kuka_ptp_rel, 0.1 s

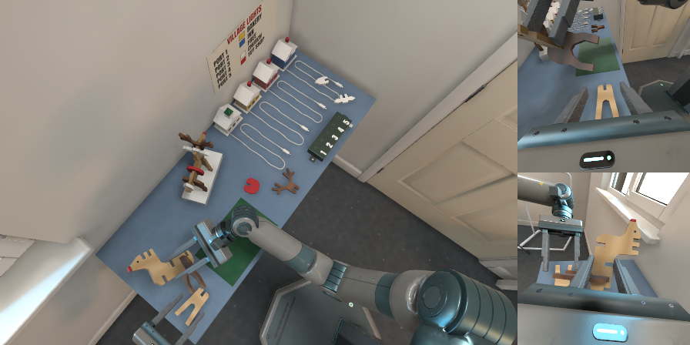R joints 9 -1 6 107 53 -76 119, 632 -78 167, 54 74 -40, 83 -55 12, 47. L joints 30 19 -34 75 -94 82 -82, 557 21 64, -22 -80 -56, -97 26 1, 77. Torso joints 856. Base. Camera 408 -164 1119, 11 -28 -95, -92 -40 1

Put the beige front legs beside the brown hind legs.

R: GRIP(36.9)
L: PTP_REL {A1 0.03, A2 -0.01, A3 0.00, A4 -0.10, A5 0.01, A6 0.01, A7 -0.07}
